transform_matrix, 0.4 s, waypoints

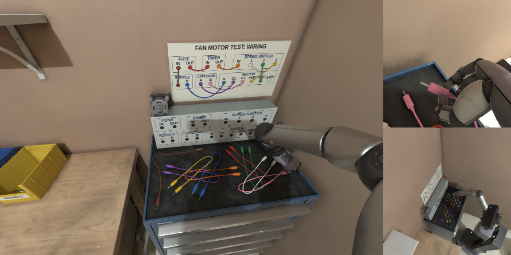R 528 -328 1060, 34 -31 -89, -75 -66 -5, 3, tips 13 27 90, 15 47 91, 5 38 52, -8 37 47. Base. Head 6 38. Camera 137 7 1530, 78 8 -61, 10 -100 0
matrix: 0.576 -0.745 0.335 0.528 -0.681 -0.665 -0.307 -0.328 0.452 -0.051 -0.891 1.060; gripper: 0.003; thumb: 0.013 0.027 0.090; index: 0.015 0.047 0.091; middle: 0.005 0.038 0.052; ring: -0.008 0.037 0.047
base: 0.000 0.000 0.000
head: 0.099 0.661

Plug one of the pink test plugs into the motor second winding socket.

matrix: 0.714 -0.550 0.433 0.523 -0.565 -0.818 -0.108 -0.294 0.414 -0.168 -0.895 1.102; gripper: 0.000; thumb: 0.015 0.036 0.086; index: 0.017 0.040 0.087; middle: 0.006 0.038 0.052
head: 0.098 0.661
